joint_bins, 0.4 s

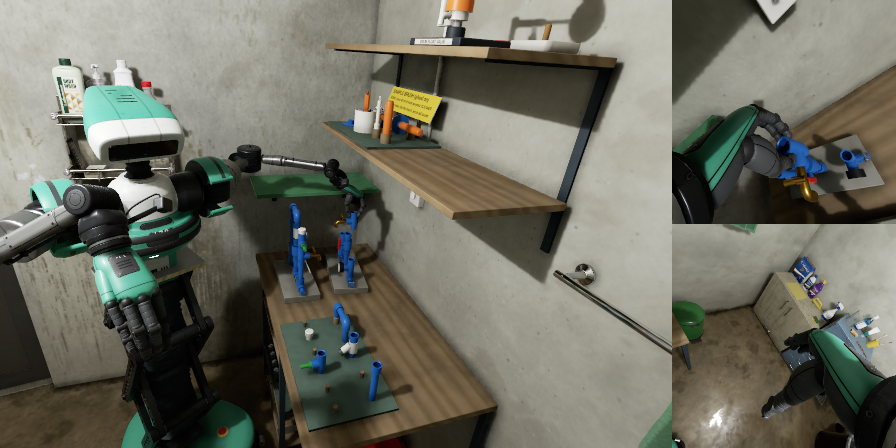R joints 92 48 -61 97 -113 94 -138, 535 -206 501, 0 0 -100, 100 0 0, 96, tips 15 -12 123, 21 106 124, 4 106 125, -13 107 122, -28 104 102. L joints 85 129 -87 96 72 -56 37, 173 757 323, 0 0 -100, -45 -89 0, 21, tips 15 -28 124, 24 -64 125, 6 -64 125, -10 -43 56, -22 -42 51. Torso joints 387. Base. Camera 1085 -368 939, -61 68 -42, 72 69 7

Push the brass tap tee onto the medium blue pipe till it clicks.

128 128 128 128 128 128 128 255 128 128 128 128 128 128 128 128 128 128 128 128 128 128 128 140 117 109 61 163 150 59 18 128 128 128 128 128 128 128 128 128 128 128 128 128 128 128 128 128 128 128
